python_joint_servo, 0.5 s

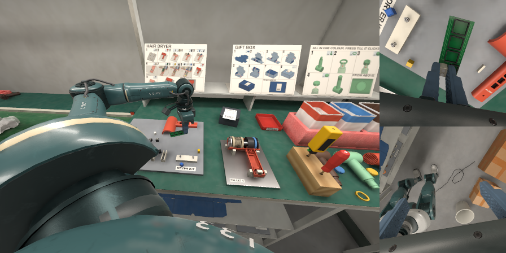R joints 5 119 30 122 -47 100 -138, 281 -307 374, 0 0 -100, 0 -100 0, 110. L joints 71 82 -75 108 -94 88 2, 390 419 122, 0 1 -100, 42 91 1, 11. Torso joints 502. Base. Head 47 39. Camera 88 63 521, 53 57 -63, 73 -68 0
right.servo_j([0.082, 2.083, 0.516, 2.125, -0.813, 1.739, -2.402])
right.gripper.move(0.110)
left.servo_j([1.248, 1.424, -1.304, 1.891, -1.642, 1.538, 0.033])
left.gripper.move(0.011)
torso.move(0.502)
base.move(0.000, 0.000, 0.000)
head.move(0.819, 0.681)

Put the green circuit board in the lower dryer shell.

left.servo_j([1.305, 1.213, -1.255, 1.913, -1.638, 1.666, -0.235])
left.gripper.move(0.000)
